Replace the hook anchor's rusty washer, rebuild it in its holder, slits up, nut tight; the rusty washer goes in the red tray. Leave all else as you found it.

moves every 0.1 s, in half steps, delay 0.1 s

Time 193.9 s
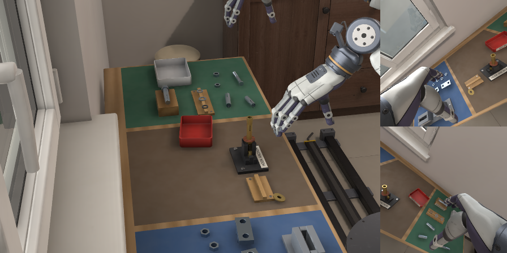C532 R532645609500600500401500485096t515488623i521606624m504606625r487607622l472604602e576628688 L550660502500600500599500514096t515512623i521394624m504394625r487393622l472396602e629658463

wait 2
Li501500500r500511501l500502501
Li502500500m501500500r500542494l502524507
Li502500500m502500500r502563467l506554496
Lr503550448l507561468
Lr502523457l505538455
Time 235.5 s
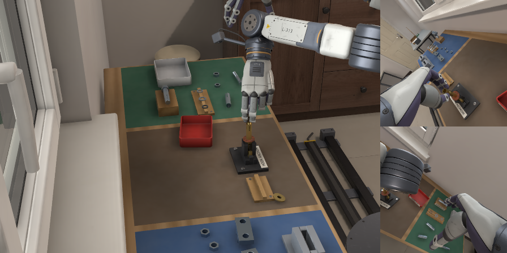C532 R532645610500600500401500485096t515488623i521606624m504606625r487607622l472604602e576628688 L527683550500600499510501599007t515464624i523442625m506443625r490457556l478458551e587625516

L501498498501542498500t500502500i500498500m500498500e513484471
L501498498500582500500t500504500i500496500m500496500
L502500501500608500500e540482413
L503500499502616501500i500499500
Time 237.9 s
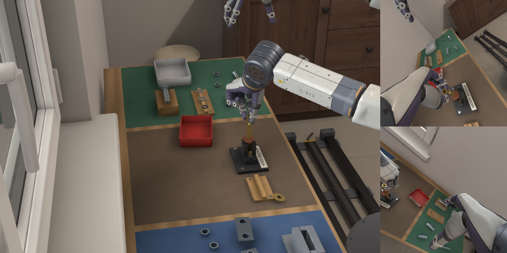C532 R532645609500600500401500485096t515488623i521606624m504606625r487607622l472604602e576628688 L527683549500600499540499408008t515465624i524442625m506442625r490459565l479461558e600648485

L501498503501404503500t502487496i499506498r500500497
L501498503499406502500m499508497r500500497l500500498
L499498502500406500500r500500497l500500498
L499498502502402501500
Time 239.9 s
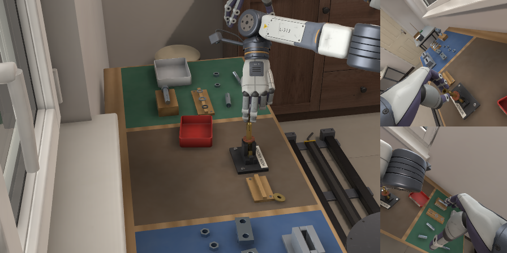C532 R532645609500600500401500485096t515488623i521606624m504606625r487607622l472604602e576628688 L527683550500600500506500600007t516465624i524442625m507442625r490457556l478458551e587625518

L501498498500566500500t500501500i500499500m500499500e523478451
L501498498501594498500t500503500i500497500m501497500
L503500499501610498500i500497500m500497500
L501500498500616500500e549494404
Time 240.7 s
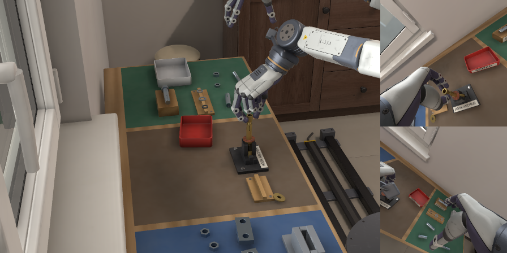C532 R532645609500600500401500485096t515488623i521606624m504606625r487607622l472604602e576628688 L527683550500600500598500518015t516468624i524438626m507437625r490458558l478460553e601623490

L500500500502580501500t500496500i500506500m500505500
L498502499502552501500t500496500i500506500m500505500
L497502501501516498500t500501500i500505499m500501499
L500500500501486498500t500495499i499503499m499502499r500500499
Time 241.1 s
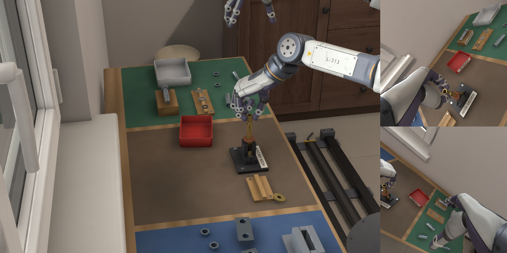C532 R532645609500600500401500485096t515488623i521606624m504606625r487607622l472604602e576628688 L527683550500600500595500469009t515466625i524442626m507441626r490460566l479461559e607629481

L500500500500446500500t501489497i498504498m499504498r500500497l500499498e485498517
L500500500500414500500t501486496i498504498m499505498l501500497
L499500502500392500500t501489496r500500497l501500497
L498500504499386502500t502489496i499506498r500500497l501499498
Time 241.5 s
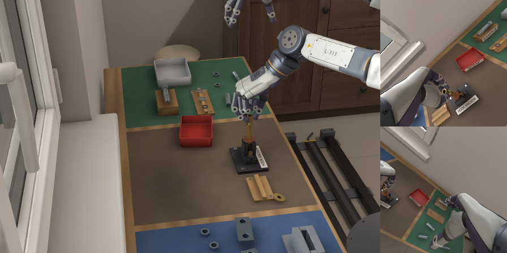C532 R532645609500600500401500485096t515488623i521606624m504606625r487607622l472604602e576628688 L527683550501600500599499510007t515464624i523443625m506441625r490460564l479461557e604628484

L498500504497384501500t502488496i499507498m500506498r500500497l501500498e445476593
L497500501498384499500m500507497r500500497l500500498e451474601
L498500499498384499500r500500497l500500498
L500500500498384499500l500500498
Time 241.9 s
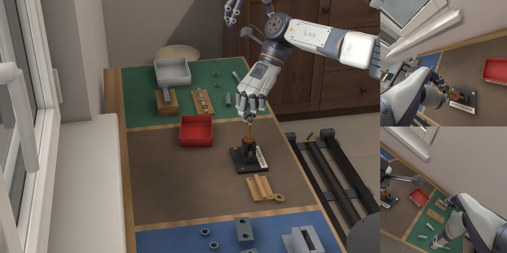C532 R532645609500600500401500485096t515488623i521606624m504606625r487607622l472604602e576628688 L527683550500600501561499579006t515464624i524444626m506442625r490460560l479460554e594623501

L502500501498406499500m500506497r500499497l500499498e468508580
L501500503498438499500t502489497i499505498r500499498
L500498500499478502500t501495498i499502499m500502499r499500500
L500500500500512500500t500501500i500499500m500499500r500501502l500501501
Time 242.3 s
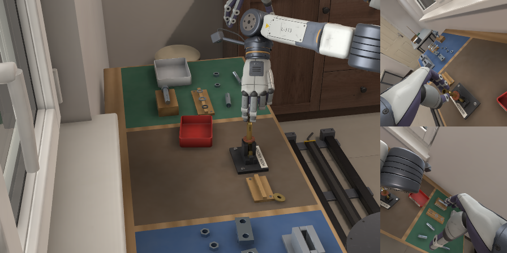C532 R532645609500600500401500485096t515488623i521606624m504606625r487607622l472604602e576628688 L527683550500600500509500600007t515464624i524444625m506442625r490459557l479459552e587625517

L501500498500552500500t500502500i500497500m500497500e517482462
L501500498500588500500t500503500i500497500m500496500
L501498498500610500500e541484411
L503500499501616498500t500502500m500499500
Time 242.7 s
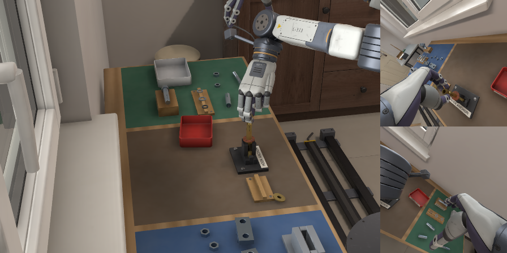C532 R532645610500600500401500485096t515488623i521606624m504606625r487607622l472604602e576628688 L527683550500600500550500587013t515467624i524440626m506438625r490460559l478461553e590622510

L501500498501618498500i500497500r500500502l501500502e552506403
L501502498502616501500r500499504l501501503
L501500498502612501500r500500503l500500505e550524420
L501500498502608501500r500500502
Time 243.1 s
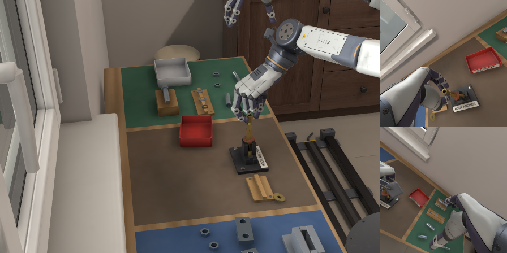C532 R532645609500600500401500485096t515488623i521606624m504606625r487607622l472604602e576628688 L527683550500600500597500523016t515468624i524438626m506437625r491460562l479461556e600623491

L498500499502600501500r500500502l500500503
L498500499502592501500
L498500499503588499500r500500502
L498500499501586498500
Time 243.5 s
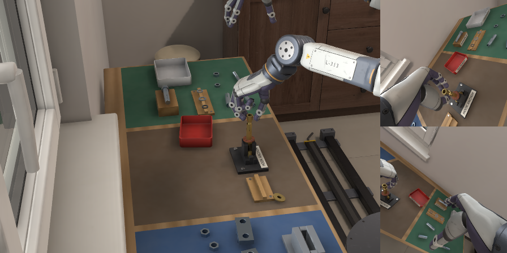C532 R532645609500600500401500485096t515488623i521606624m504606625r487607622l472604602e576628688 L527683550500600499589500455016t515469624i524437626m506437625r491460564l479461559e607630480

L498500499500588500500r499500501e481566506
L498500499500590500500e468584522
L499504497500600500500
L498504499500606500500t500496501i500506500m500504501
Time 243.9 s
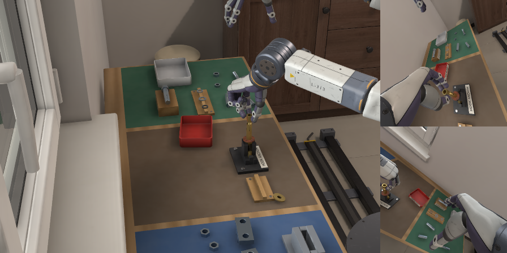C532 R532645609500600500401500485096t515488623i521606624m504606625r487607622l472604602e576628688 L527682549500600500546499411016t515469624i524437626m506438625r490460565l479461559e604643481

L499500502502584501500
L501498503502552501500t500495500i500506500m500505500
L500498500500512500500t500499499i500506499m500506499
L500500500498478499500t500496499i499503499m500502499
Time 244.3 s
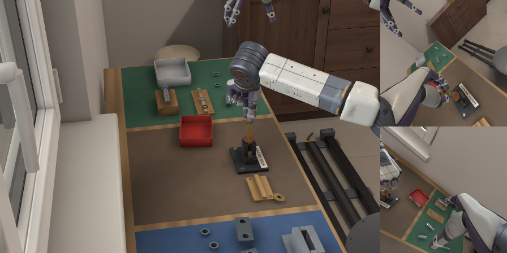C532 R532645610500600500401500485096t515488623i521606624m504606625r487607622l472604602e576629688 L527682550500600501498501400009t515466625i524442626m506441626r490460565l479461559e595649491

L499502497497438501500t501489497i499504498m500503498r500499499l500500499
L501500498497408501500t502483495i498505498m500504497r500500497l501500497
L503498499500398500500t503483495i498507498m500506497
L502498501502402501500m500507497r500500497l501499497e540468457
